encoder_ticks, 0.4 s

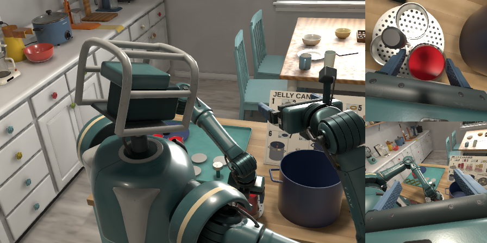R joints 67 63 7 124 -58 79 11, 291 -205 1454, 45 86 -24, 89 -46 1, 110. L joints 93 11 -116 103 -111 79 132, 430 41 949, 31 21 -93, 55 -84 0, 82. Torso joints 489. Base. Camera -344 -677 1876, 51 69 -51, 78 -63 -8
2809,2769,2124,3464,1392,2944,2179,110,3106,2170,728,3225,782,2943,3547,82,489,0,0,2048

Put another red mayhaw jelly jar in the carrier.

2808,2769,2124,3464,1392,2944,2179,110,3117,2173,736,3235,792,2952,3547,83,489,0,0,2048
